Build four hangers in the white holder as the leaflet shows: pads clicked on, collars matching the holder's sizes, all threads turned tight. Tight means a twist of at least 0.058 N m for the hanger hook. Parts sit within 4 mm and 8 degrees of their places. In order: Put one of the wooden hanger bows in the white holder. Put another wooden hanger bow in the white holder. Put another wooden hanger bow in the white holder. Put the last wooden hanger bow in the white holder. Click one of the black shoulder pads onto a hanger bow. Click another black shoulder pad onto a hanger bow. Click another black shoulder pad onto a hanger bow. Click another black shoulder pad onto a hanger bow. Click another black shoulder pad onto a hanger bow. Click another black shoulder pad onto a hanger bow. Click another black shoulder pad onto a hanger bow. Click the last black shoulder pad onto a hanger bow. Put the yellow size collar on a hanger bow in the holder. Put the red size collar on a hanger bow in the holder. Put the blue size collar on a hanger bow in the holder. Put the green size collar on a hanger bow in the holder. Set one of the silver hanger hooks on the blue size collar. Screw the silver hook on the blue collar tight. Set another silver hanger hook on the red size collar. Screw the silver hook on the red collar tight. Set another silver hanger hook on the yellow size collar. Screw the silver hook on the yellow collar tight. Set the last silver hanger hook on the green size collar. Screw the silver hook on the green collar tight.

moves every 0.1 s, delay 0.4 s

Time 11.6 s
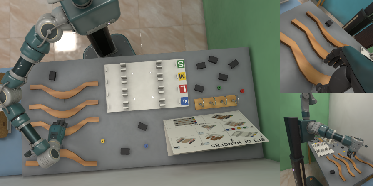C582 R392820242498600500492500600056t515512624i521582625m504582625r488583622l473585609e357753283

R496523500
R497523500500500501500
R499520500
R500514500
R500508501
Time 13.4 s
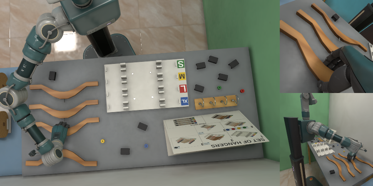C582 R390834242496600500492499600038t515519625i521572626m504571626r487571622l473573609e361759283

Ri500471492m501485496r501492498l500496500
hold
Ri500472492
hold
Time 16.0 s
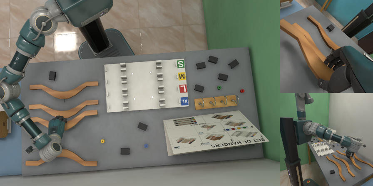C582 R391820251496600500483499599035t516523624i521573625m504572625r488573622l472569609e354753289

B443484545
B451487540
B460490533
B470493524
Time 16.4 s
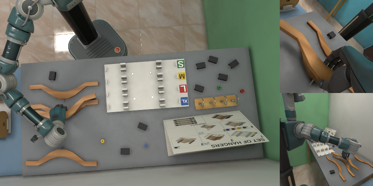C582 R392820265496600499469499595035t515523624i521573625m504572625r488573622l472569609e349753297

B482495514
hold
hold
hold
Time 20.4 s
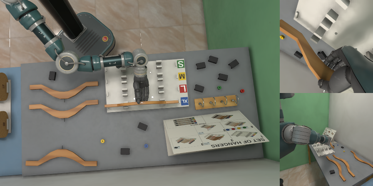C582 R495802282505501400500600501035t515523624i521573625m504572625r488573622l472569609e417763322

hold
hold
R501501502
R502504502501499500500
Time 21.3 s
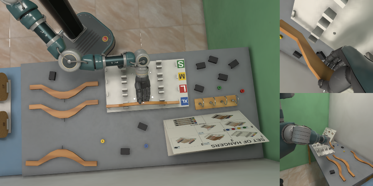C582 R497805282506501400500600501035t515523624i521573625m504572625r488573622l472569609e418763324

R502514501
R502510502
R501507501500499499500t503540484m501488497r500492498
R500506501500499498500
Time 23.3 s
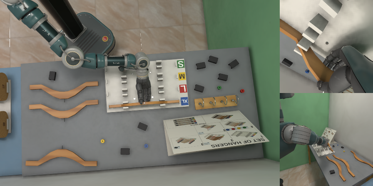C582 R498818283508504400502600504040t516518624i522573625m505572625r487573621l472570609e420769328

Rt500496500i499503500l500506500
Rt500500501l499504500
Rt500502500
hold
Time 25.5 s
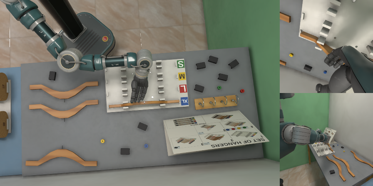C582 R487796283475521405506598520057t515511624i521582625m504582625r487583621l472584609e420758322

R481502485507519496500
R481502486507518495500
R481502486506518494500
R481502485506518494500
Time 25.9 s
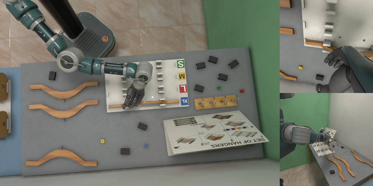C582 R479797277453533418517594528057t515511624i521582625m504582625r487583621l472584609e421756322

R481503485506518493500
R481503486505517493500
R480502486504517493500
R479502486504518493500
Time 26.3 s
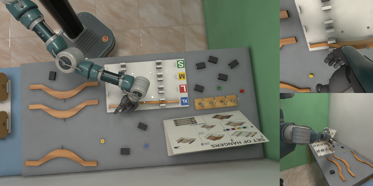C582 R470799270436544437532590531057t515511624i521582625m504582625r487583621l472584609e421753321

R479502485504518492500
R479502486504518492500
R479502486503518492500
R478502486502518492500
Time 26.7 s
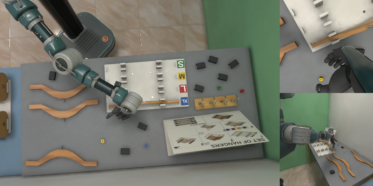C582 R462801264427555459548584527057t515511624i521582625m504582625r487583621l472584609e420750319

R478502486501518491500
R477502486501518491500
R477503487501518492500
R478502488500518492500
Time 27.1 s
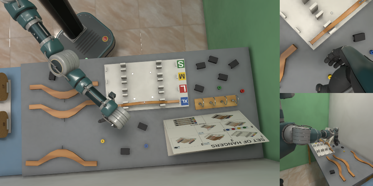C582 R454803258426565482563576517057t515511624i521582625m504582625r487583621l472584609e417745316

R478502488499518492500
R476502487499518491500
R476503487498518491500
R477503488498518492500
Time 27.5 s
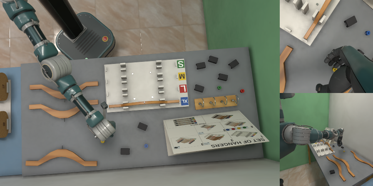C582 R446804251432574502574568500057t515511624i521582625m504582625r487583621l472584609e410745311

R478503488497518492500
R478502487497518492500
R477503487496518492500
R477502488496518492500e469509497
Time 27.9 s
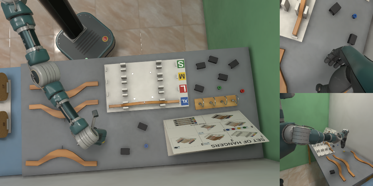C582 R437806245445582516579557479057t515511624i521582625m504582625r487583621l472584609e396751305

R477503488495518493500
R478502487495518493500
R478503488494518494500
R478503488494518494500
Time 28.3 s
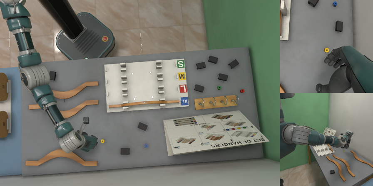C582 R429808239461588525577547456057t515511624i521582625m504582625r487583621l472584609e384756303

R478503488494518494500
R478503488493518495500
R478504488493518496500
R478504489492518496500
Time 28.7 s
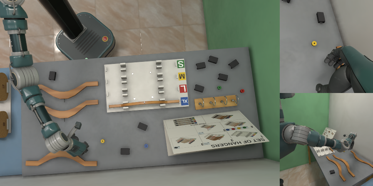C582 R420810233476593527566536434057t515511624i521582625m504582625r487583621l472584609e370761303

R478503489492519496500
R478503489492519496500
R479503488492518497500
R480504489492518498500
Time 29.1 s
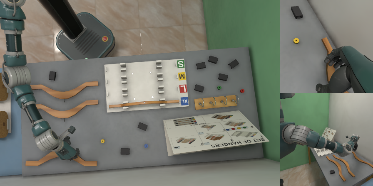C582 R412812227490597522549524416057t515511624i521582625m504582625r487583621l472584609e360765305

R480504489491518499500
R480506490492517499500
R485510492494513499500
R490515495496509500500
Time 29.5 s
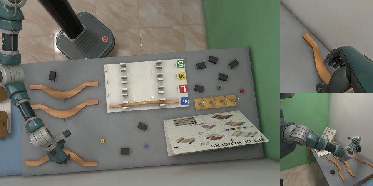C582 R403814221500599512525511404057t515511624i521582625m504582625r487583621l472584609e351767308

R495515499497505500500
R498512501
hold
R500501501
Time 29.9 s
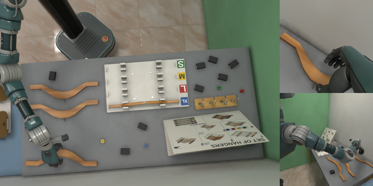C582 R396817216503600502504501400057t515511624i521582625m504582625r487583621l472584609e347769310

hold
R500499502
R500499502
R500503501
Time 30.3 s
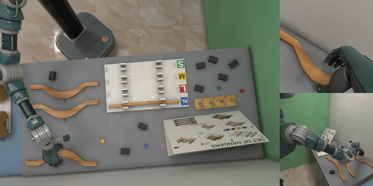C582 R395822215503600499501499400057t515511624i521582625m504582625r487583621l472584609e347771311

R501508501
R502516501
R502521500
R502521500499501501500
R501517500
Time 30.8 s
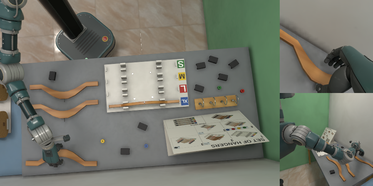C582 R395823215503600500501500400057t515511624i521582625m504582625r487583621l472584609e348772311

R501512502
R499507502
hold
hold
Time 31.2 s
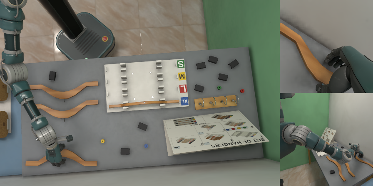C582 R396831215503600499501499400057t515511624i521582625m504582625r487583621l472584609e351774311

hold
hold
Rt500503500i500497500m500497500r500497500l500497500
Rt500509500i500491500m500492500r500491500l500492500
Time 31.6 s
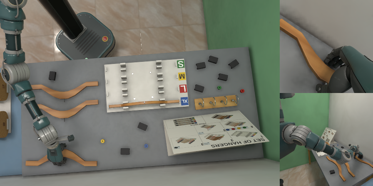C582 R396834215503600499501499400057t515511624i521582625m504582625r487583621l472584609e353775312

Rt500512500i500488500m500488500r500488500l500488500
Rt500512500i500488500m500488500r500488500l500488500
Rt500499500i500501500m500501500r500495500l500496500
R500499502t501515497i500494499m500500499
Rt503533489i500486496m500496497r501496499
Rt504543483i500478493m500490496r501493498
Rt504540484i499477493r501492498
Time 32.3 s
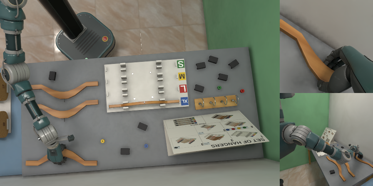C582 R396834215503600499501499400038t515519624i521573626m504572626r487572622l472573609e353775312

Rt504541483i499473492m500487497l501496500
hold
hold
Rt503542482l500499500
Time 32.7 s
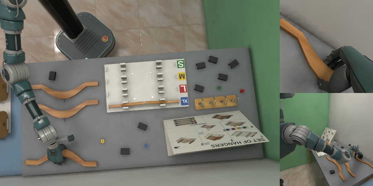C582 R396834215503600499501499400035t516523624i521573625m504572624r487573622l472573609e353775312

R500498501
R500494501
R501488502
R505480505501497501500
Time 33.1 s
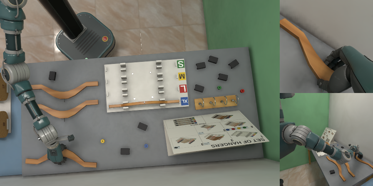C582 R396834215503600499501499400035t517522624i520573625m504571625r488571622l473569609e353775312

R510474509501494503500t501541482e496491495
R517472513502491506500e500490494
R524475517503487509500e506491493
R528478520503485510500
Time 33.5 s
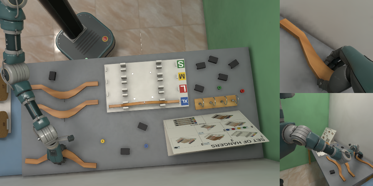C582 R397832215503600499501499400035t517522624i520573625m504571625r488571622l473569609e352775312

R529479521503484511500
R528480522503484511500t501540483i500474492
R528480522503484510500
R528480522503484510500
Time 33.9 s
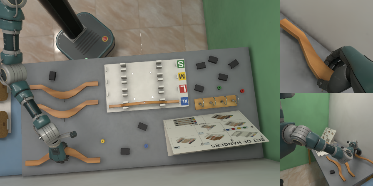C582 R403822219495600502513502401035t517523624i520573625m504571625r488571622l473569609e351771310

R527480521503484510500t500539484i500475492
R526480521502483510500
R526480521502483510500
R526481521501484510500
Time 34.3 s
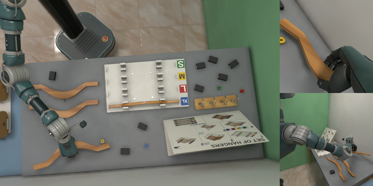C582 R414814228479598502534510407035t517522624i520573625m504571625r488571622l473569609e356769308

R525481521501484510500
R525481521501483510500
R524480521501483510500
R523481521501484510500
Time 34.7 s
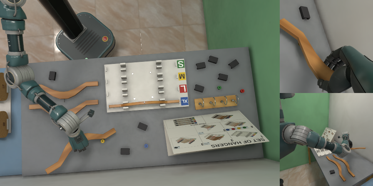C582 R424806236464593498554519418035t516522624i520573625m504571625r488572622l473569609e362767306

R523482520500484510500
R523485520500484510500
R522488520500484510500
R522492520500483510500
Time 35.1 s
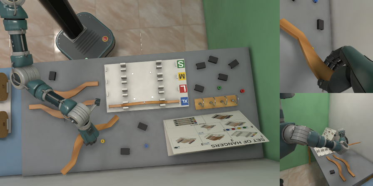C582 R434799244452587489568529433035t516522624i520573625m504571625r488572622l473569609e370764305

R521496520499483510500
R521500520499484510500
R521502519499484510500
R521502519499484510500
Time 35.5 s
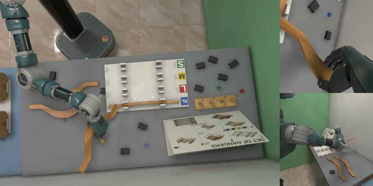C582 R443792252444579477577540450035t516522624i520573625m504571625r488572622l473569609e378762304

R520502519498484510500
R519503519498484510500e515496503
R519503519498484510500
R519502519498484510500
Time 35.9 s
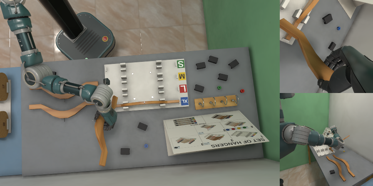C582 R452792259440570462580551468035t516522624i521573625m504571625r488572622l473569609e385761305

R519503519498484510500
R518502518497484510500t500539485
R518503518497484510500
R518503518497484511500
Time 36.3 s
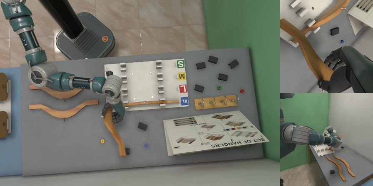C582 R460793266441560446577562485035t516522624i521573625m504571625r488572622l473569609e392760307

R517503518496485511500
R517504518496485511500t501539485i500477493m501489496r500493498
R517504519496485511500t501538485
R517504518495485511500
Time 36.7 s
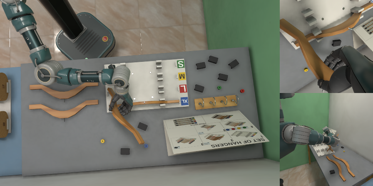C582 R468794273447549431569573500035t515522624i521573625m504571625r488572622l473569609e398760309

R516505519495485511500r500493499
R515506519495485511500t502539484
R515506518495486511500
R516505518495486512500
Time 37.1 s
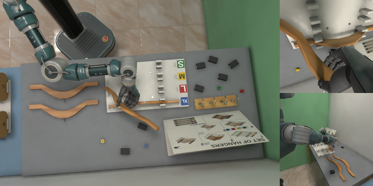C582 R476795279457537418555583509035t514522624i521572625m505571625r487572622l473569609e405759312

R515505518494486512500
R515505519494486512500
R514505519494487512500
R514505519493487512500
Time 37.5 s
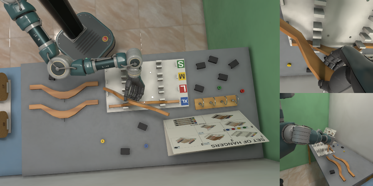C582 R483797286471524407538592512035t514522624i521572625m505572625r487573622l473569609e410760316

R513505519493487512500
R512507517494489511500
R509508514495491509500t504539484m500488496r500492498
R506508510496494506500
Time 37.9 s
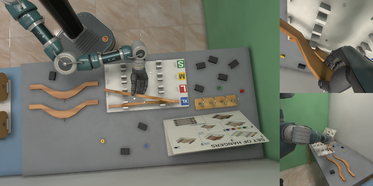C582 R490799293487512402519598509035t514522624i521572625m505572625r487573622l473569609e416760320

R503506506498497503500
R501504503
hold
hold
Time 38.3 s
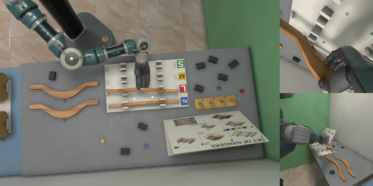C582 R495802300502502400503600502035t514522624i521572625m505572625r487573622l473569609e421761325

hold
R499501501500499500500
R499503500501498500500
R499506499502498501500
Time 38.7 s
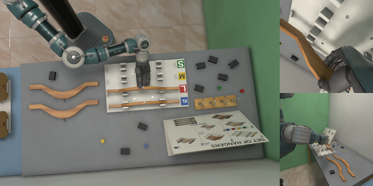C582 R496804301505500400500600500035t515522624i521572625m505572625r487572622l473569609e422762326

R499509500502498501500
R500515501501498501500
R500518501501499502500
R501518501500499502500
R502515501
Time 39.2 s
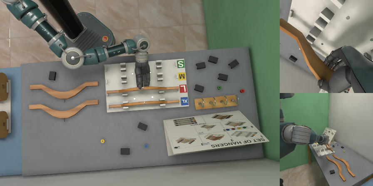C582 R496806301507502400499600502035t515522624i521572625m505572625r487572622l473569609e421762326

R502511502
R502506502500500499500
R500505501500500498500
R499506501500500497500
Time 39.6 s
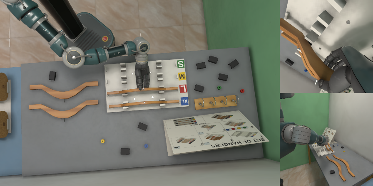C582 R496813300509503400497600503035t515522624i521572625m505571625r487572622l473569609e421765328

R498506501
R498504501500500499500
R499502501500500499500
Rt504540484i499476493
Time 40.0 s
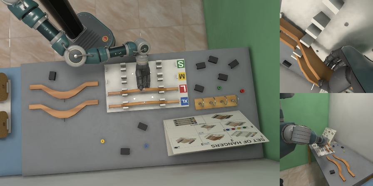C582 R497817301509503400498600503035t515522624i521572625m505571625r487572622l473569609e422767329

hold
hold
Rt501522494i500488497m500494498r500497499
Rt500501500i501500500m500500501r500501500
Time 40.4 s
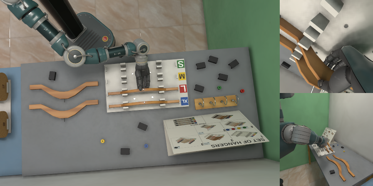C582 R497818301509503400500600503035t515522624i521572625m505571625r487572622l473569609e421768329

Rt500499500i500501500m500501500l500501500
Rt500499500i500502500m500502500r500502500l500502500
Ri500503500m500503500r500503500l500503500
Rt500499500i500503500m500503500r500504500l500504500
Rt500493499i500508500m500509500r500508500l500511500
Rt500490499i500508500m500509500r500508500l500513500
Rt500493500i500505500m500506500
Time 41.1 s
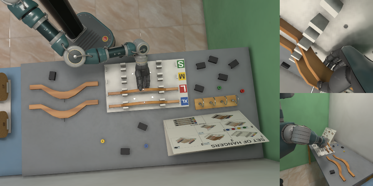C582 R497819301509503400500600503040t515518624i521573625m505572625r487573622l473570609e421768329

Rt500498500i500502500
Rt500502501
hold
hold
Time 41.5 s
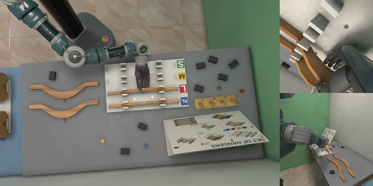C582 R497819301509503400500600503053t515512624i521580625m504580625r487580622l472580610e421768329

hold
R500499504
R499499508
R499497513e503498501
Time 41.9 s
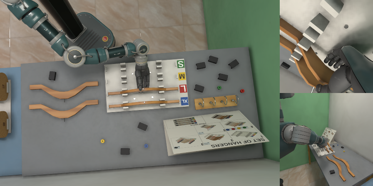C582 R497819301509503400500600503056t515511624i521582625m504582625r487583622l472585609e421768329

R498493517
R497484516501500500500
R494474510502500500500
R487466501505500501500
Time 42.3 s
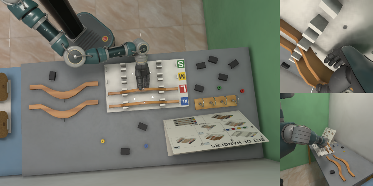C582 R496819302509503400501600503056t515511625i521582625m504582625r487583622l472585609e421768329

R477464495509501501500
R467470489513501501500
R460480486516501501500
R455491484518500502500
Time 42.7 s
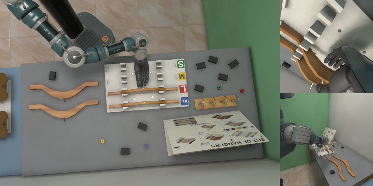C582 R495813307510505401500600505056t515511625i521582625m504582625r487583622l472585609e421766327

R454498483518500502500
R453502483519501502500
R453504483519501502500
R454505483519500502500
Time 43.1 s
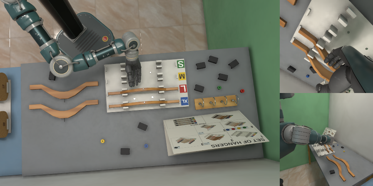C582 R483801303509522403499598522056t515511625i521582625m504582625r487583622l472585609e408761315

R454505483519500502500e451492489
R454505483519501502500e453491492
R454505482519501502500e454491495
R454506482519500502500e456492498
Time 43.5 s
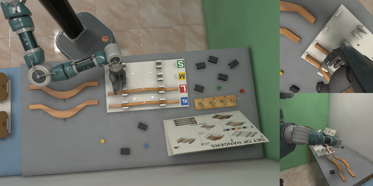C582 R464803296508548412496588547056t515511625i521582625m504582625r487583622l472585609e387760305

R454505482519500501500e459491500
R454505483519501501500e464490501
R454505482519501502500
R454506482519500502500
